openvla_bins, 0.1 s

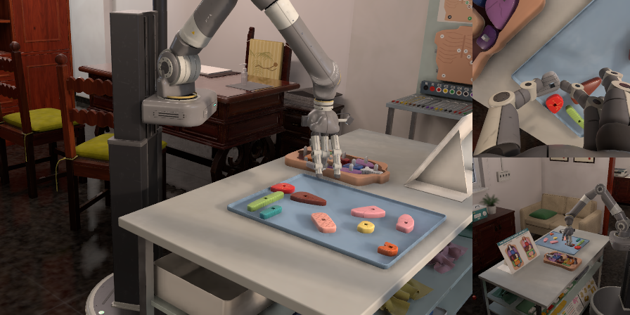R 264 15 1711, -3 95 31, 13 31 -94, 31, tips 0 -28 176, 30 97 175, 0 26 178, -30 108 170. Base. Camera 1450, 4 -95 -31

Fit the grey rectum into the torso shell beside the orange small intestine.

128 121 148 130 97 118 27 128 128 128 128 128 128 128 128 128 128 128 128 128 128 128
